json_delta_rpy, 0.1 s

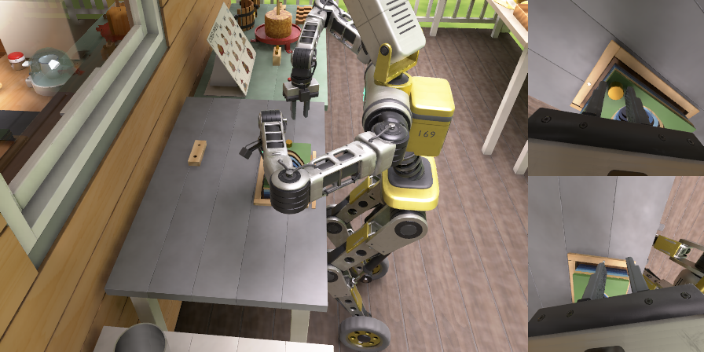R 310 -123 128, 0 0 -100, -89 -46 0, 33. L 357 157 78, 0 0 -100, 48 -88 0, 32. Base. Camera 179 1101 956, 15 -72 -67, -98 -19 -2

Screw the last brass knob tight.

{"left": {"rotation": {"roll": 0.0, "pitch": 0.0, "yaw": 0.1}, "grip": 0.00}}
